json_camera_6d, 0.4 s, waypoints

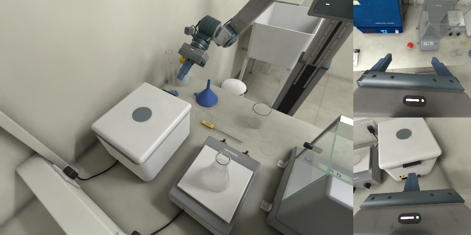R 16 -163 690, -52 84 18, -69 -54 48, 0. L 801 -120 270, -38 84 38, -73 -52 44, 110. Camera 649, -5 -63 -78
{"right": {"position": [0.016, -0.163, 0.690], "rotation": [-0.500, -0.124, -0.857, -0.694, -0.536, 0.481], "gripper": 0.000}, "left": {"position": [0.801, -0.120, 0.270], "rotation": [-0.574, 0.112, -0.811, -0.727, -0.525, 0.442], "gripper": 0.110}}

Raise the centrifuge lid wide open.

{"right": {"position": [0.008, -0.116, 0.711], "rotation": [-0.499, -0.125, -0.858, -0.691, -0.540, 0.480], "gripper": 0.000}, "left": {"position": [0.801, -0.120, 0.270], "rotation": [-0.574, 0.111, -0.811, -0.727, -0.524, 0.443], "gripper": 0.110}}
